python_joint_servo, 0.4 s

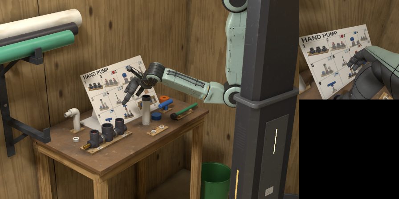R joints -50 -8 119 -42 -80 100, 474 257 978, 42 39 -82, 73 -68 5, 87, tips 19 4 149, 31 111 150, 8 111 150, -14 49 80. Torso joints 756. Base. Camera -1163 1301 1801, 75 -53 -40, -58 -81 0
arm.servo_j([-0.878, -0.148, 2.083, -0.730, -1.400, 1.748])
arm.gripper.move(0.087)
arm.move_thumb(0.019, 0.004, 0.149)
arm.move_index(0.031, 0.111, 0.150)
arm.move_middle(0.008, 0.111, 0.150)
arm.move_ring(-0.014, 0.049, 0.080)
torso.move(0.756)
base.move(0.000, 0.000, 0.000)

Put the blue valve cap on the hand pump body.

arm.servo_j([-0.616, -0.181, 2.269, -0.461, -1.349, 1.182])
arm.gripper.move(0.063)
arm.move_thumb(0.019, 0.014, 0.149)
arm.move_index(0.031, 0.098, 0.150)
arm.move_middle(0.008, 0.099, 0.150)
